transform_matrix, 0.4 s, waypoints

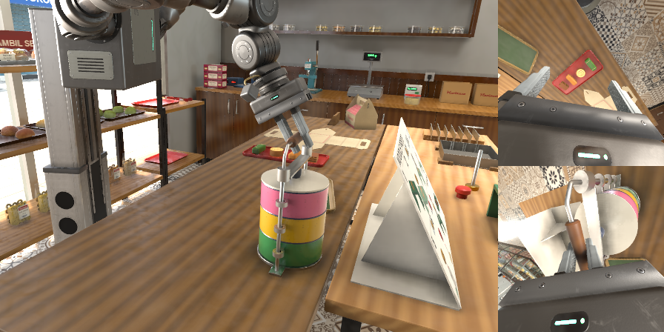R 582 -429 250, 48 -17 -86, -81 29 -50, 19. L 430 259 375, 0 0 -100, -26 97 0, 110. Camera 505 -1145 436, -4 95 -31, 100 5 3
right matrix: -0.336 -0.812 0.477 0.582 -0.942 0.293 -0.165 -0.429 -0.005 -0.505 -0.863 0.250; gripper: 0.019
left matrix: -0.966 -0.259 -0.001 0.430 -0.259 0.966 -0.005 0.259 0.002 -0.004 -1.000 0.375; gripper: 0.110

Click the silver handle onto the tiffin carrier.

right matrix: -0.336 -0.812 0.477 0.581 -0.942 0.293 -0.165 -0.429 -0.005 -0.504 -0.863 0.251; gripper: 0.043
left matrix: -0.966 -0.259 0.000 0.430 -0.259 0.966 -0.005 0.260 0.002 -0.005 -1.000 0.375
